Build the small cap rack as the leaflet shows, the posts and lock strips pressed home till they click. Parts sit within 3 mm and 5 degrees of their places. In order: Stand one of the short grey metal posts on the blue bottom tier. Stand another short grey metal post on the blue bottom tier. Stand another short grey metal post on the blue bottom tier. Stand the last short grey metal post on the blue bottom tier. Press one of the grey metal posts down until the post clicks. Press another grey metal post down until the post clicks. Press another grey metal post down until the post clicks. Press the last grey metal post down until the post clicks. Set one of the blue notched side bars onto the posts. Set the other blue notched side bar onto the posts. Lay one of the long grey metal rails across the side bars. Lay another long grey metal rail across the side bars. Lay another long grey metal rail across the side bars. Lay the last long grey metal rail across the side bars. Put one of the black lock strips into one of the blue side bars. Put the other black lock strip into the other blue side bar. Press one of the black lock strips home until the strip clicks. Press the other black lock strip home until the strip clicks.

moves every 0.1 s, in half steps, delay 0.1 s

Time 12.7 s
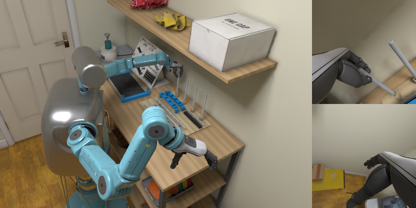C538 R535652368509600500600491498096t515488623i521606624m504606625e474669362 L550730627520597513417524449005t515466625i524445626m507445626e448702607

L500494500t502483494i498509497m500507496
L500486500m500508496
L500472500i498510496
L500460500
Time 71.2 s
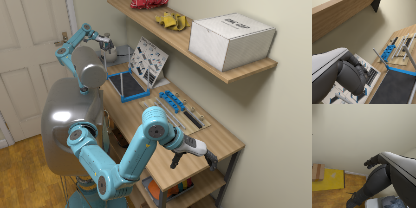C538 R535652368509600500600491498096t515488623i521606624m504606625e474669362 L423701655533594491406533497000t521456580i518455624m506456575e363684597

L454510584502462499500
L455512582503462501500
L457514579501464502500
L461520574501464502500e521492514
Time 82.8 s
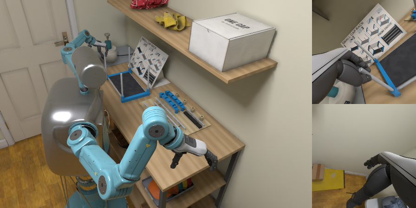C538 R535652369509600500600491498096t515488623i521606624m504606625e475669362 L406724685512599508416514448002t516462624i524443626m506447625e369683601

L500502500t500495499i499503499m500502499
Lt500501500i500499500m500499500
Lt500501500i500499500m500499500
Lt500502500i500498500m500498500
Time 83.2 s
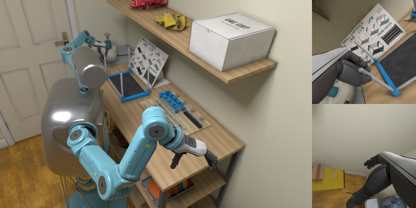C538 R535652368509600500600491498096t515488623i521606624m504606625e474669362 L406724685512599508416514448005t515464625i525442626m506445625e369684602

Lt500502500i500498500m500497500
Lt500505500i500494500m500492500
Lt500510500i499490500m500486500
Li499492499
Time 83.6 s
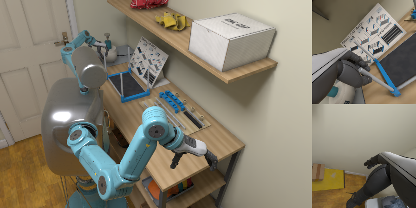C538 R535652368509600500600491498096t515488623i521606624m504606625e474669362 L406724685512599508415514448018t515469625i525436626m506437625e369684602

Lm500494500
Li500499500
hold
hold
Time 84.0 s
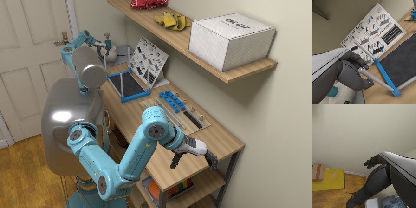C538 R535652368509600500600491498096t515488623i521606624m504606625e474669362 L406724685512599508415514448029t515475625i524431626m506431625e369684602

hold
hold
hold
hold
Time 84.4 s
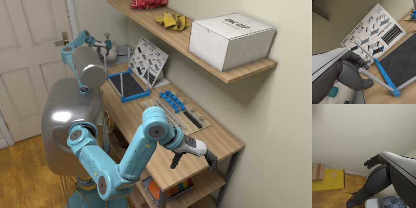C538 R535652368509600500600491498096t515488623i521606624m504606625e474669362 L406724685512599508415514448029t515475625i524431626m506431625e369684602

L500478500
L500454500
L500442500e509464501
L503442501500498500500e509466503
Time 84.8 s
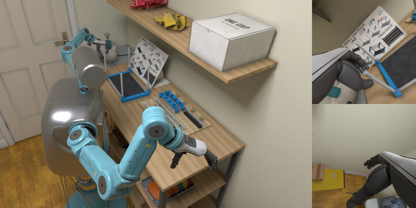C538 R535652368509600500600491498096t515488623i521606624m504606625e474669362 L406718685512599508415514448029t515475625i524431626m506431625e369682602

L506446506499496498500
L514452517500490494500
L534470533501484489500
L554490550502478487500
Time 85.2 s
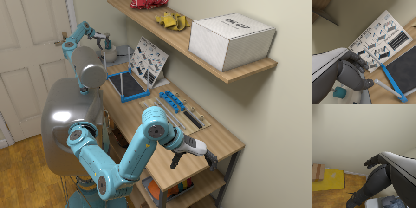C538 R534652368509600500600491498096t515488623i521606624m504606625e474669362 L409707687514599508419516444029t515475625i524431626m506431625e372676603

L574502558504474486500
L586508558506472485500
L595506551506472487500
L594504543506474487500
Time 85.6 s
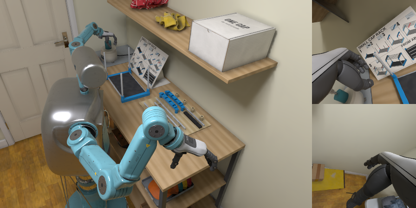C538 R534652368509600500600491498096t515488623i521606624m504606625e474669362 L427708700522596515435526429029t515475625i524431626m506431625e383677609

L580500533507478489500
L562498522506484492500
L535498510e516490505
L512500505e506492498
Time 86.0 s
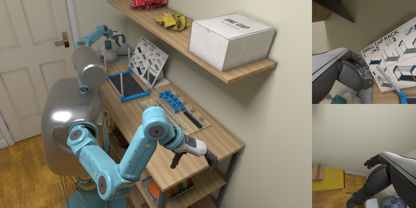C538 R535652368509600500600491498096t515488623i521606624m504606625e474669362 L441708705526595520445531423029t515475625i524431626m506431625e389677611

Le503498501
hold
hold
Lt504498500i500496500
Lt527486497i501482501m501486504
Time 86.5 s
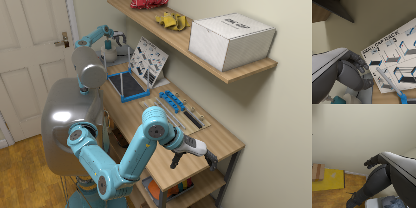C538 R535652368509600500600491498096t515488623i521606624m504606625e475669362 L441708706526594520445532423029t515475625i524431626m506431625e389676612

Lt547466485i502454492m500459503
Lt546449469i502438477m499431487
Lt521441457i501450474m498435476
Lt496451461i500471480m498459476
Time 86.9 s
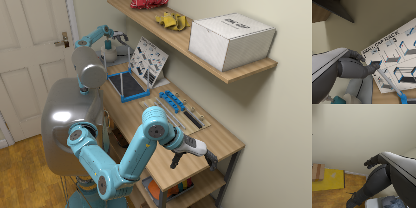C538 R535652368509600500600491498096t515488623i521606624m504606625e475669362 L441708706526594520445532423042t562446612i526387619m506390628e389676612

Lt486470477i500487489m499483486
Lt494490492i499498499m499496496
Lt496505505i494522518m499519513
Lt494521512i491555530m499573518
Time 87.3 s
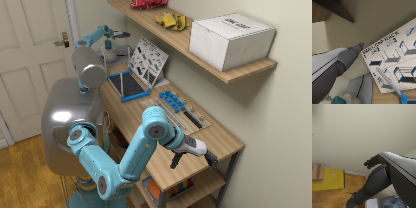C538 R535652368509600500600491498096t515488623i521606624m504606625e475669362 L441708706526594520445532423029t559398574i526358599m505349604e389676612

Lt483535512i492581522m501600485
Lt472544503i497570508m502580456
Lt472539495m502536454
Lt479524496i501517496
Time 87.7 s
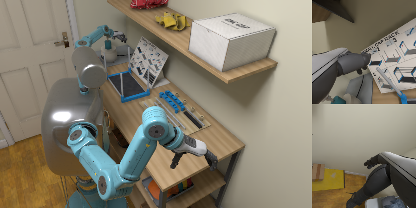C538 R535652368509600500600491498096t515488623i521606624m504606625e475669362 L441708706526594520445532423000t538437587i517442627m505454588e389676612

Lt489512498i500505499m501501492
Lt496503498i500505499
L515500506500498500500t498502497i500502500
L539502517502494499500t498501499
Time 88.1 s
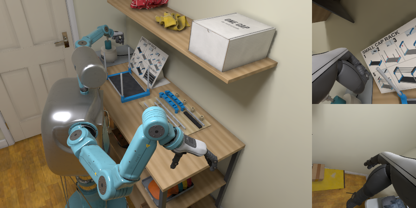C538 R535652368509600500600491498096t515488623i521606624m504606625e475669362 L441708706526594521445532423000t523455583i517451625m506456574e390677612

L554510522502494499500t499501498
L553520521501494497500
L537520515499494498500
L517510507
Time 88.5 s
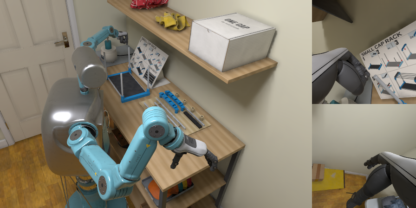C538 R535652368509600500600491498096t515488623i521606624m504606625e475669362 L451710710526594522448533421000t521456580i517453624m506456574e400680615

hold
L500498500
hold
hold
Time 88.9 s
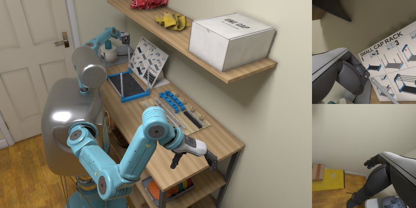C538 R534652368509600500600491498096t515488623i521606624m504606625e474669362 L452711710526594522449533420000t521456580i517453624m506456574e401681615

L500506500
L498512501
L498518501
L498520501
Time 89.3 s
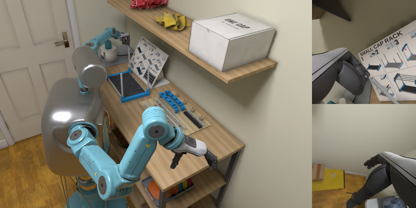C538 R535652368509600500600491498096t515488623i521606624m504606625e475669362 L452713710526594522449533420000t521456580i517453624m506456574e400681615

L498522501
L497522499
L499522498i500502500
L502526499
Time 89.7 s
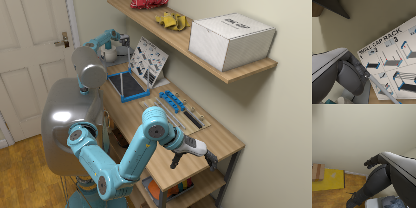C538 R535652368509600500600491498096t515488623i521606624m504606625e475669362 L452716710526594523450533420000t521456580i517452624m506456574e399681615

L503530501i500501500
L503532501i500501500
L504536501
L505540503
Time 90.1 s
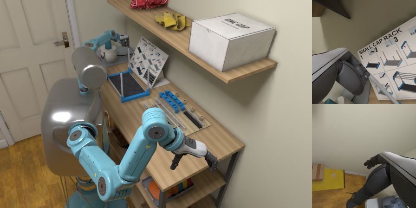C538 R534653367509600500600491498096t515488623i521606624m504606625e474669362 L451716710527593524451535420000t521456580i517451625m506456574e398681615

L505542503497502505500
L505544503
L505544503
hold
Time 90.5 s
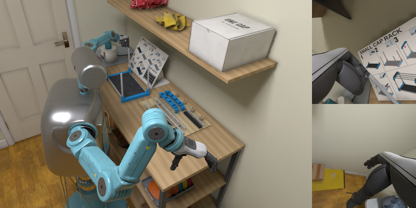C538 R534653367509600501600491498096t515488623i521606624m504606625e474669362 L451716710528593525451536421000t521456580i517451625m506456574e398681614

hold
L505546503i500503499
L505548503
L505552503
L506554504i501504499
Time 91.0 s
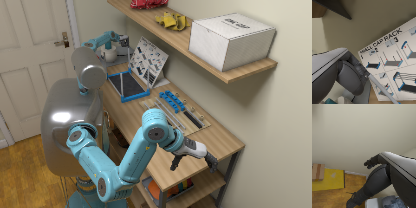C538 R534653367509600501600491498096t515488623i521606624m504606625e474669362 L451716710529592525451537421000t521456580i517450625m506456574e397681614

hold
L508554504i501505498
hold
Li500506498
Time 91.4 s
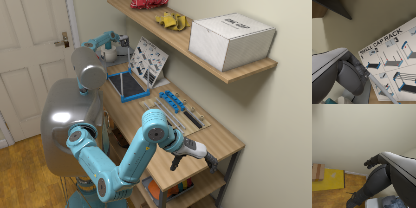C538 R534653367509600501600491498096t515488623i521606624m504606625e474669362 L451716710529592525452537421000t521456580i517449625m506456574e397681614

Li501507498
L506542504
L506520506
L508498506i501507497
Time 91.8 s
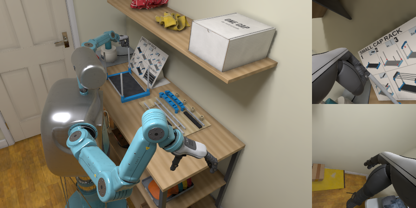C538 R534653368509600500600491498096t515488623i521606624m504606625e474669362 L451716710527593524451535421000t521456580i517451625m506456574e398681614

L508474504
L506456492499504503500
L509452476500512500500
L521464455500520500500i500498501
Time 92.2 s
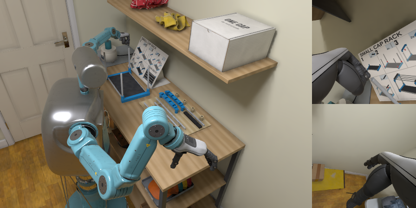C538 R535652368509600500600491498096t515488623i521606624m504606625e475669363 L452710709526594522448533421000t521456580i518457622m506456574e399681615

L535480432500526500500
L541492413500530500500i499498501
L544498404500532500500
L546502403499532498500i500498501
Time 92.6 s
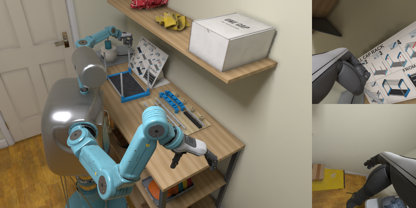C538 R534652368509600500600491498096t515488623i521606624m504606625e475669362 L461706691530594517432533435000t521456580i518455623m506456574e388674611

L548504402497532499500i500498501
L549502404498532501500i500498501
L551502404500532500500
L551502405499530498500
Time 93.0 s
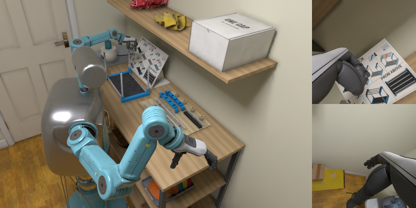C538 R534652368509600500600491498096t515488623i521606624m504606625e475669362 L470706673533594510420533450000t521456580i518452625m506456574e383673608

L552502407497530499500
L554502409498530501500
L558502407498530501500e513500506
L559504411500528500500e517496507
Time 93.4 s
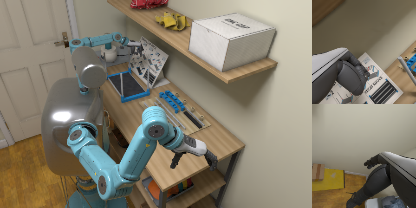C538 R534652368509600500600491498096t515488623i521606624m504606625e475669362 L481707653534594503411533468000t521456580i518452625m506456574e382674608

L559506416500526500500e523506512
L553514430500524500500e528512514
L541522451498518501500e523512512
L524522471498512501500e518510509
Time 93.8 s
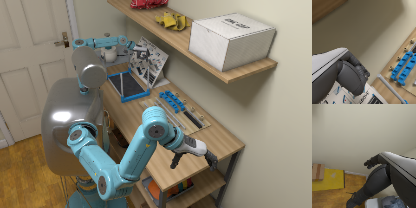C538 R535652368509600500600491498096t515488623i521606624m504606625e474669362 L493710636533594496407533485000t521456580i518452625m506456574e387675611

L511512488e508506504
Le503502501
hold
hold
L498506501
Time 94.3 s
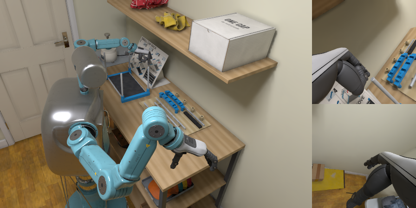C538 R535652368509600500600491498096t515488623i521606624m504606625e474669362 L494711634533594495406533488000t521456580i518452625m506456574e388675611

L500512500
L500518500
L500522500
L498522501
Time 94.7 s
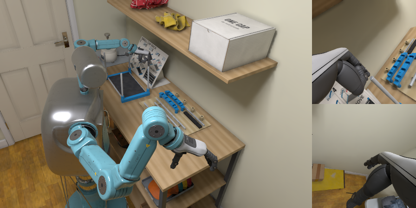C538 R535652368509600500600491498096t515488623i521606624m504606625e474669362 L494713634533594495406533488000t521456580i518452625m506456574e388676611

L498520501
L498524501500500500500
L500530500
L499534503i500502499
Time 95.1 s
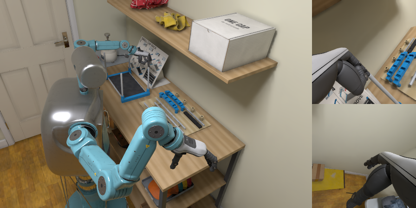C538 R534652368509600500600491498096t515488623i521606624m504606625e474669362 L494715634536593495407535487000t521456580i517450625m506456574e388676611

L499538503
L499540503
L500544500i500505498
L500546500i500506498
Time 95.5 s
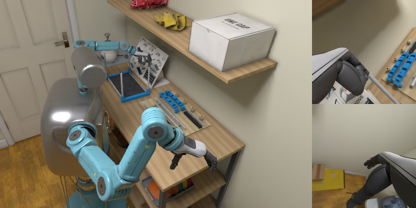C538 R534652368509600500600491498096t515488623i521606624m504606625e474669362 L494716635537593496408537487000t521456580i516446626m506456574e387676611

L500548500i501508498
Li501509497
hold
Li501508498
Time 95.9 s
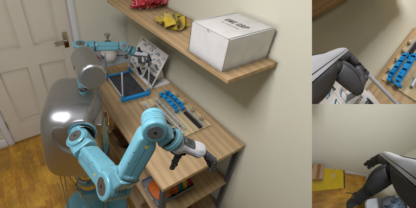C538 R534652367509600500600491498096t515488623i521606624m504606625e474669362 L494716634538592496408537487000t521456580i517449625m506456574e387677611

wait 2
L501550504i501506498
L501552504i501507497
L501554504i501508497
L501556504
